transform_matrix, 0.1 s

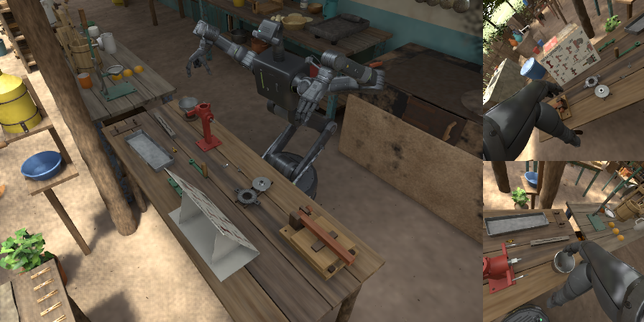R 399 -256 332, 5 23 -97, 62 -77 -15, 96, tips 15 -12 123, 24 105 124, 6 106 125, -10 40 66, -21 39 60. L 352 452 398, 0 0 -100, -100 0 0, 96, tips 15 12 123, 21 -106 124, 4 -106 125, -13 -107 122, -28 -104 102. Base. Camera 1263 1156 1171, -46 -58 -67, -76 65 -5
right matrix: 0.787 0.615 0.048 0.399 0.591 -0.774 0.226 -0.256 0.176 -0.149 -0.973 0.332; gripper: 0.096; thumb: 0.015 -0.012 0.123; index: 0.024 0.105 0.124; middle: 0.006 0.106 0.125; ring: -0.010 0.040 0.066; little: -0.021 0.039 0.060
left matrix: 0.002 -1.000 -0.001 0.352 -1.000 -0.002 0.003 0.452 -0.003 0.001 -1.000 0.398; gripper: 0.096; thumb: 0.015 0.012 0.123; index: 0.021 -0.106 0.124; middle: 0.004 -0.106 0.125; ring: -0.013 -0.107 0.122; little: -0.028 -0.104 0.102
base: 0.000 0.000 0.000

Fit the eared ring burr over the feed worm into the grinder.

right matrix: 0.787 0.615 0.047 0.400 0.592 -0.775 0.222 -0.249 0.173 -0.147 -0.974 0.333; index: 0.024 0.106 0.125; ring: -0.010 0.041 0.065
left matrix: 0.002 -1.000 0.000 0.352 -1.000 -0.002 -0.004 0.459 0.004 0.000 -1.000 0.396
base: 0.002 0.042 0.062
